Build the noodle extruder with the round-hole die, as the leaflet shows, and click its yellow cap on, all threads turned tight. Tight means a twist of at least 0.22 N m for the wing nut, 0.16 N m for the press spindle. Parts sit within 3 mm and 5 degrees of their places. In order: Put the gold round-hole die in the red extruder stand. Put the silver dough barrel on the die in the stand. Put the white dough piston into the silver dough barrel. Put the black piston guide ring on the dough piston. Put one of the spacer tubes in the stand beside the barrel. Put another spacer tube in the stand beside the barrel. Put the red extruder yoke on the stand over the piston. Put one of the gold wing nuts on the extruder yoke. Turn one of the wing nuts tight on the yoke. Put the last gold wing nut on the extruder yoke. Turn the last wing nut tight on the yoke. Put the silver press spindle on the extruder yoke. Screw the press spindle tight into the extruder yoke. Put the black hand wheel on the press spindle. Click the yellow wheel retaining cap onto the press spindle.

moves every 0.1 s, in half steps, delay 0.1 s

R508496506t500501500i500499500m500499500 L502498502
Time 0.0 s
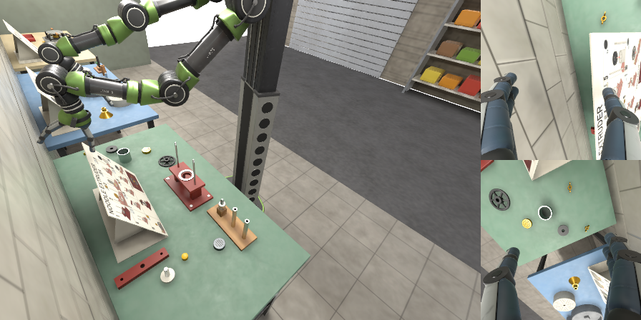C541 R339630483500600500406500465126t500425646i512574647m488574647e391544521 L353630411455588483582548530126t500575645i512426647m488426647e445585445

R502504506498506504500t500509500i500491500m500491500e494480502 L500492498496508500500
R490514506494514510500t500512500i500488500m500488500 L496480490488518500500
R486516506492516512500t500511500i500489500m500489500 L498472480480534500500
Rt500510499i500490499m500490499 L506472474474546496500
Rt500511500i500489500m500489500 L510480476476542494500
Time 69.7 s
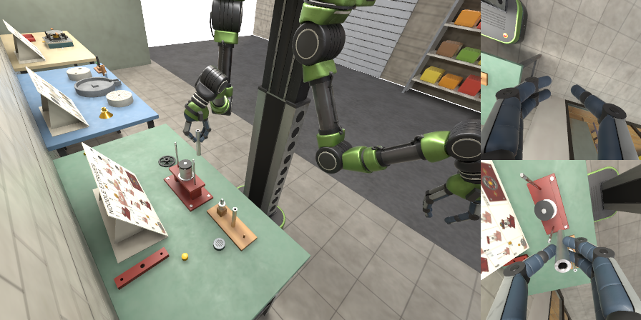C541 R461626433500600500586500550007t500486645i512511647m488510646e484629506 L647615342500600500584500445030t500524646i512477647m488477647e591616402

R394462568
R396474566
R404488562
R428512548
R454530532
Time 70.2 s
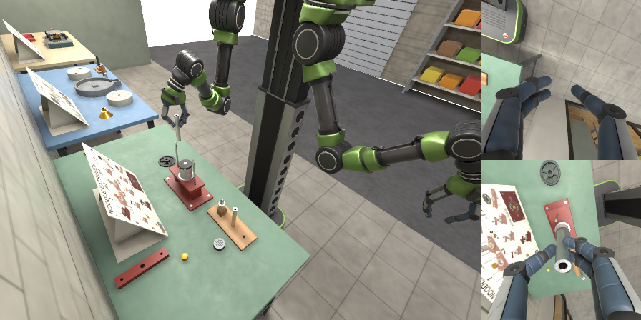C541 R440622446500600500586500550007t500486645i512511647m488510646e480629509 L647615342500600500584500445030t500524646i512477647m488477647e591616402

R478528516500500500500
R492516508
Rt500504498i500495498m500498499
hold
hold
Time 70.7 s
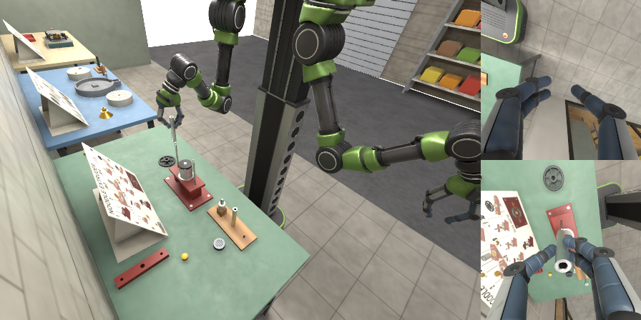C541 R437626448501600500586499550007t500486645i512511647m488510646e481629512 L647615342500600500584500445030t500524646i512477647m488477647e591616402

Rt500504499
hold
R502500504
R506504506
R508506508500500502500m500497499
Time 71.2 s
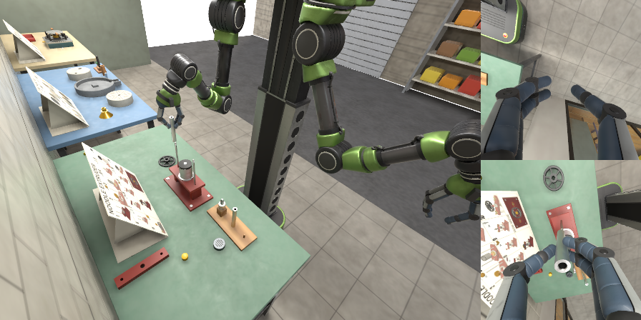C541 R437626448500600500586500550008t500486645i512511647m488510646e481629513 L647615342500600500584500445030t500524646i512477647m488477647e591616402

R506508508t500505498
R504510506
R502512504
R500514502
R500512502i500494498
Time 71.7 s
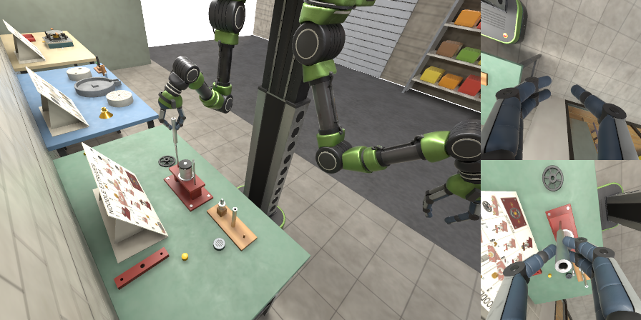C541 R438629449500600500586500550007t500486645i512511647m488510646e483630515 L647615342500600500584500445030t500524646i512477647m488477647e591616402

Rt500505498m500496499
R500502504
hold
hold
R500528502
